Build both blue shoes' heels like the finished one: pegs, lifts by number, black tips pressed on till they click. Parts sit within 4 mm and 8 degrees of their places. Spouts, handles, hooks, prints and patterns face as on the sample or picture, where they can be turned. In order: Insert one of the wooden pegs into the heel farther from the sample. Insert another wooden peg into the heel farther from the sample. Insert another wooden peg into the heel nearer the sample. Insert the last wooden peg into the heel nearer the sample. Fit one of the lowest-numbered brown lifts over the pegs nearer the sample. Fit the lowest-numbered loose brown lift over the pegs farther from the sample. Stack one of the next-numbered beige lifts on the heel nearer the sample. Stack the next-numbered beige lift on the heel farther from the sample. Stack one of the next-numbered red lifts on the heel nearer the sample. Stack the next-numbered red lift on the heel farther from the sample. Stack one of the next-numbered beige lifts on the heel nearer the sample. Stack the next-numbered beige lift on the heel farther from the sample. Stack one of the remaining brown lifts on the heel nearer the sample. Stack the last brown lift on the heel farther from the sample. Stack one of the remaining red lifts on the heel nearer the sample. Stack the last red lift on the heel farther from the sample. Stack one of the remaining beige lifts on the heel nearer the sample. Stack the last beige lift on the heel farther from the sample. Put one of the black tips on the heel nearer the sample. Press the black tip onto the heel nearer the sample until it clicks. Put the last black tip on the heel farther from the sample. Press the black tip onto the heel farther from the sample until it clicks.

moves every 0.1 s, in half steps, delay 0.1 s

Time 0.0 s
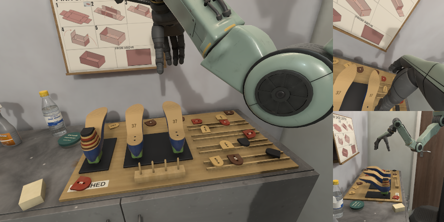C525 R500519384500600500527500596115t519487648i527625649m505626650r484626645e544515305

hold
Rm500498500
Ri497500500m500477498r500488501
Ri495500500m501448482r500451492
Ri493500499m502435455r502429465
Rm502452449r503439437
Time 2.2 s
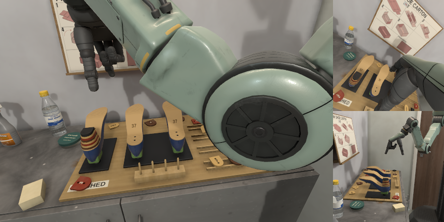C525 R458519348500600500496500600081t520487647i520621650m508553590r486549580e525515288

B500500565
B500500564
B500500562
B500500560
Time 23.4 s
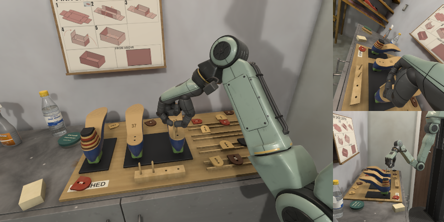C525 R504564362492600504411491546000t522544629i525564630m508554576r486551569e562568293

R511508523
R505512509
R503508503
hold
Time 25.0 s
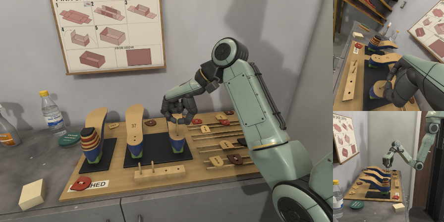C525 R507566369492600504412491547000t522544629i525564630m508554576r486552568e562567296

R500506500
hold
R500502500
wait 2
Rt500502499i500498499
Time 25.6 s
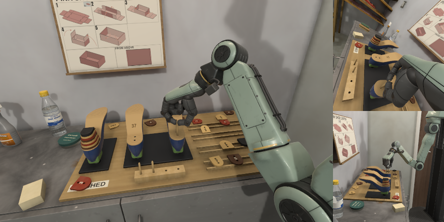C525 R507567369492600504412491547000t522544628i525564630m508554576r486552568e562568295

R500500500t500500501i500499500
R500498500t500499500i500501500
R500496500t500499500
R500488500t500499499i500501499
R500478500t500499500i500501500
R500472500t500495500i499505500
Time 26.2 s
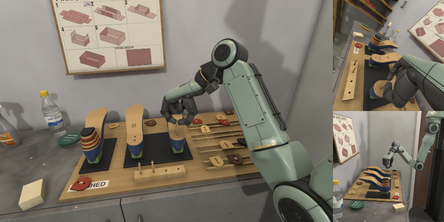C525 R507566369492600504412492547000t522542629i525566631m508554576r486552568e562567296

R500472500t500496500i499507500m500499504r500498504
R500484500t500498500m500499507r500497507
Rt500501500m500501508r500497508
R500498500500502500500m499500507r500499507
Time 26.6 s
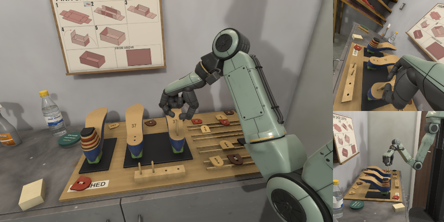C525 R507561369492600504412491547004t522539629i524571630m508553578r486550570e561566299

Rm499500506r500500505
R500500500m500499505
hold
Rm500500502r500500501
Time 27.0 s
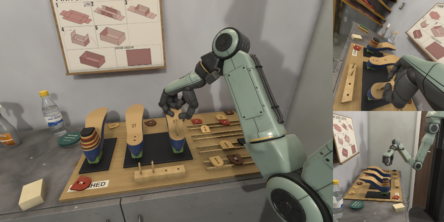C525 R507561369492600504413491548004t522540629i524573630m508553587r486549578e561566299

hold
Rt500501500i500499500
Rt500505500i500495500
hold
Ri500495500
Rt500503500i500495500
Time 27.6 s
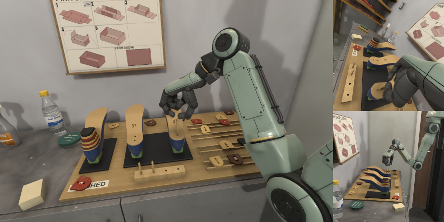C525 R507561369492600504413491548000t522544629i524570630m508553589r486549580e561566299

Rt500503500i500495500
Rt500503500i500495500
Rt500504500i500497500
R500502500t500500499i500499499
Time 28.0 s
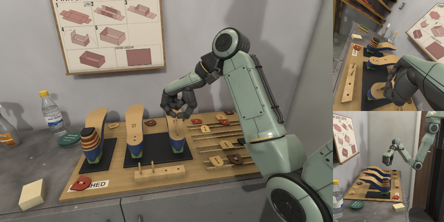C525 R507561369492600504413491548000t522547629i525564631m508553589r486549580e561566299

R502508501t501503498i501496498m500500499r500500499
R502514501t501502499i501497499m500500496r500500496
R502516501t501503499i501496499
R500514500t500502499i500498499m500500496r500500496
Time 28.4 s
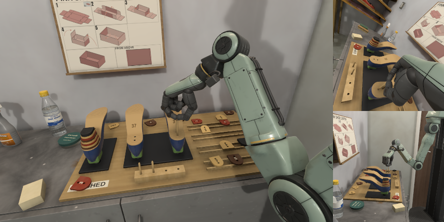C525 R507563369492600504413491548000t522548628i525563631m508553587r486549577e561567298

R500512500t500502499m500500496r500501497
R500514500t500503499i500497498m500500498
R500518500m500500499
R500522500
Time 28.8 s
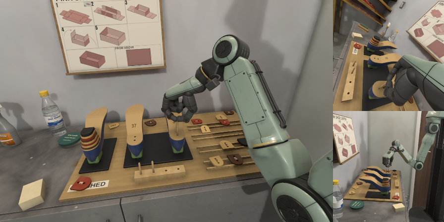C525 R507565369492600504413491548000t522549627i525563630m508553583r486550574e562567297

R499524497
R499528497i501496498
R500530500t501503500i501495498m500500499
R500530500i501494498m500500498r500500499
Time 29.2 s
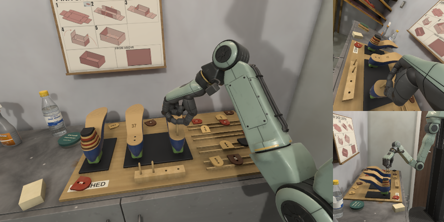C525 R507567369492600504413491548000t522550626i525564630m508553583r486550574e563568294

Rt501504500r500500498
Ri501493497m500500498
Rt501504500m500500498r500501498
Rt501505500i501492496m500501497r500501498
R500520500m500500498r500501498
R500506500t501501501i501496497m500500501r500499501
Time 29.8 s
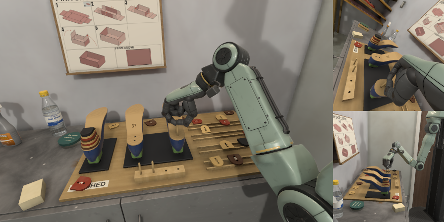C525 R507568369492600505413490548000t522550625i525564630m508553580r486550571e563568294

R500490500t501493503i500505499m500501504r500499506
R498474499t501488503i499511500m500501506
R497460497t500488503m500500504r500499507
R492468490m500500503r500499505
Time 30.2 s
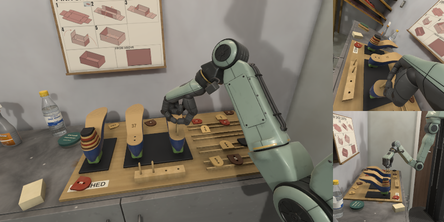C525 R507566369492600504413492548000t523545627i525568629m508554582r486549575e562567296

R484490482500498500500m500499505
R468518465500496500500t500499500m500499505
R454538448500494500500
R447552438500492500500
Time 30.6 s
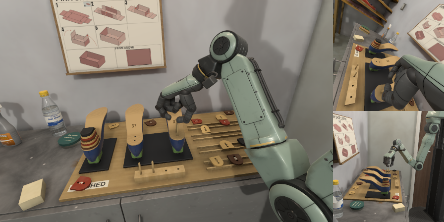C525 R503563365492600504412491546007t522537629i524575630m508553588r486548580e561567295

R444562435502492501500
R450564442502494501500
R458560452499494502500
R470552464499496502500
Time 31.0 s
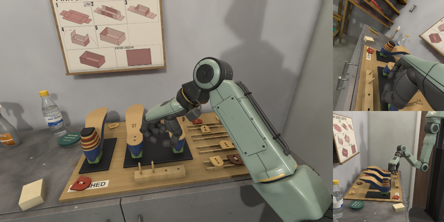C525 R491576351493600504409492541007t522537629i524575630m508552589r486548580e564570281

R480546476
R489536486499498502500
R495524496
R500512500
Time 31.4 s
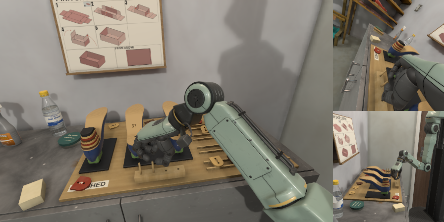C525 R487585345493600504409492540007t522537629i524575630m508552589r486548580e567571275

R500504500
hold
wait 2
Rt500504500i500497500
Rt500505500i500495500
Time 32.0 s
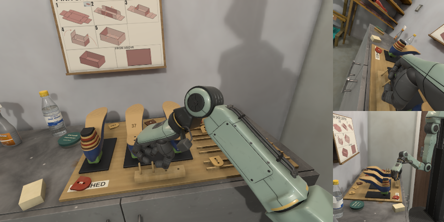C525 R486588345492600503408491539007t522537629i524575630m508552589r486548580e568571275

Rt500505500
Rt500503500i501495500
Rt500503500i501495500
Ri501495500
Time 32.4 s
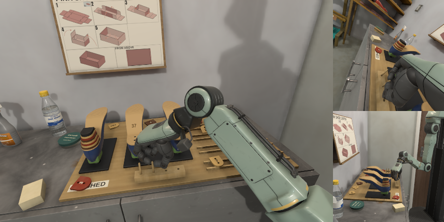C525 R486588345492600503408491539000t522543629i525569631m508552589r486548580e568571275

Rt500503500i500495500
Rt500500499i500500499
Rt500502498i500498498m500500499r500500499
R500500500t501504497i501497497m500500496r500500496
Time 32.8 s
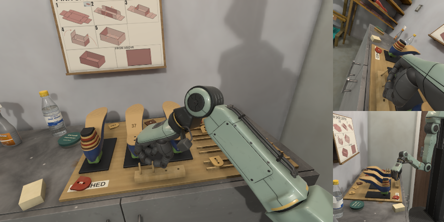C525 R486587345492600503408491539000t522544629i525566631m508552589r486548580e568571275

R500496500
R500490500i500497499m500500496r500500496
R500480500t500503499i500497499m500500496r500500497
R500470500m500500496r500500497
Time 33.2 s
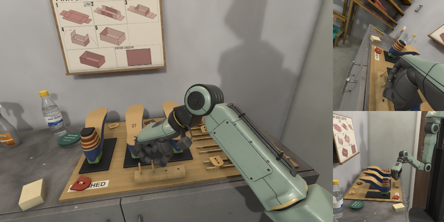C525 R486586345492600503408491539000t523545628i525566630m508552585r486549576e568571275

R496454505m500500496r500501497
R490438513500502500500m500500496r500501497
R479430532501504498500
R463432556501506498500m500500497r500501497
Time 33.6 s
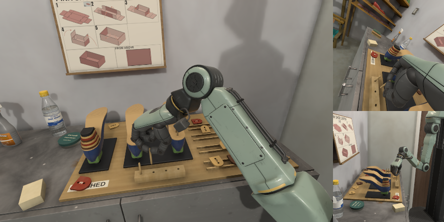C525 R485574347492600504409491540000t522545628i525565630m508553580r486550572e563570280

R452440570500508500500m500501497r500501497
R448454575500508500500
R453470569500506500500m500501498r500501498
R462488555502506501500
